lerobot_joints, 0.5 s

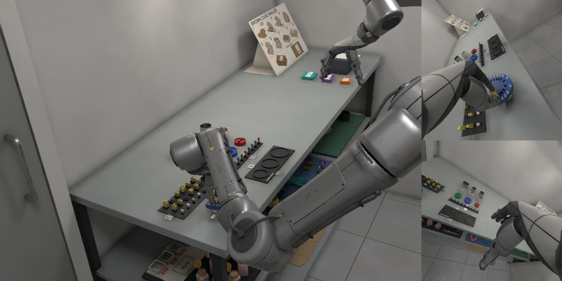R joints 57 77 -45 129 -118 80 -115, 515 -249 308, 0 0 -100, 100 0 0, 104, tips 9 -10 133, 25 112 135, 7 113 135, -11 113 131. L joints 31 33 -26 92 64 -74 -33, 649 200 66, -1 1 -100, -40 92 2, 9, tips 16 -33 135, 17 -69 136, 7 -47 74, -11 -43 69. Torso joints 860. Base. Camera -137 938 843, 64 -60 -48, -72 -69 -8
{"right_j1.pos": 56.5, "right_j2.pos": 77.4, "right_j3.pos": -44.7, "right_j4.pos": 128.9, "right_j5.pos": -118.5, "right_j6.pos": 79.8, "right_j7.pos": -115.3, "right_grip.pos": 100, "right_thumb_x.pos": 8.8, "right_thumb_y.pos": -10.0, "right_thumb_z.pos": 133.1, "right_index_x.pos": 24.9, "right_index_y.pos": 112.2, "right_index_z.pos": 134.9, "right_middle_x.pos": 6.5, "right_middle_y.pos": 112.7, "right_middle_z.pos": 135.3, "right_ring_x.pos": -11.4, "right_ring_y.pos": 113.1, "right_ring_z.pos": 131.3, "left_j1.pos": 30.9, "left_j2.pos": 33.2, "left_j3.pos": -26.3, "left_j4.pos": 92.4, "left_j5.pos": 63.8, "left_j6.pos": -73.6, "left_j7.pos": -33.3, "left_grip.pos": 8, "left_thumb_x.pos": 15.6, "left_thumb_y.pos": -32.9, "left_thumb_z.pos": 134.5, "left_index_x.pos": 16.6, "left_index_y.pos": -68.9, "left_index_z.pos": 135.7, "left_middle_x.pos": 7.1, "left_middle_y.pos": -46.6, "left_middle_z.pos": 74.4, "left_ring_x.pos": -10.9, "left_ring_y.pos": -43.5, "left_ring_z.pos": 68.6, "t1.pos": 860.3, "forward.pos": 0.0, "left.pos": 0.0, "turn_left.pos": 0.0}

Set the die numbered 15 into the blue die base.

{"right_j1.pos": 56.5, "right_j2.pos": 77.4, "right_j3.pos": -44.7, "right_j4.pos": 128.9, "right_j5.pos": -118.5, "right_j6.pos": 79.8, "right_j7.pos": -115.3, "right_grip.pos": 100, "right_thumb_x.pos": 8.8, "right_thumb_y.pos": -9.9, "right_thumb_z.pos": 133.1, "right_index_x.pos": 24.9, "right_index_y.pos": 112.2, "right_index_z.pos": 134.9, "right_middle_x.pos": 6.5, "right_middle_y.pos": 112.7, "right_middle_z.pos": 135.4, "right_ring_x.pos": -11.4, "right_ring_y.pos": 113.0, "right_ring_z.pos": 131.4, "left_j1.pos": 32.5, "left_j2.pos": 30.5, "left_j3.pos": -25.4, "left_j4.pos": 92.3, "left_j5.pos": 53.3, "left_j6.pos": -71.8, "left_j7.pos": -17.0, "left_grip.pos": 5, "left_thumb_x.pos": 15.7, "left_thumb_y.pos": -34.2, "left_thumb_z.pos": 134.6, "left_index_x.pos": 16.6, "left_index_y.pos": -66.4, "left_index_z.pos": 135.7, "left_middle_x.pos": 6.2, "left_middle_y.pos": -46.8, "left_middle_z.pos": 80.4, "left_ring_x.pos": -10.9, "left_ring_y.pos": -43.1, "left_ring_z.pos": 71.8, "t1.pos": 860.3, "forward.pos": 0.0, "left.pos": 0.1, "turn_left.pos": 0.0}
